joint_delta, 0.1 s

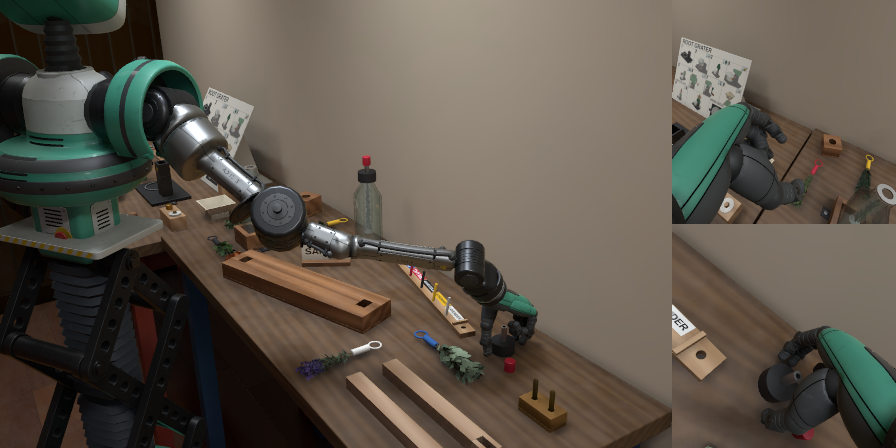R joints -15 52 55 40 69 -54 -48, 174 -818 19, -1 1 -100, 84 -55 -1, 62, tips 15 8 125, 24 86 125, 6 86 125, -10 40 66, -21 39 60. L joints 18 21 -15 137 25 -84 63, 450 75 305, 24 -63 -74, -96 -25 -10, 32, tips 15 -14 124, 15 -79 126, 7 -43 74, -10 -40 66, -21 -39 59. Torso joints 344. Base. Camera -949 -1057 724, 82 42 -38, 44 -90 -4

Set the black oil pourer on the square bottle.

R499500500502500499502499t500500500i500499500m500499500l500500500 L500500500500500500500499t500500500i500499500m500500500l500500500 B500500500
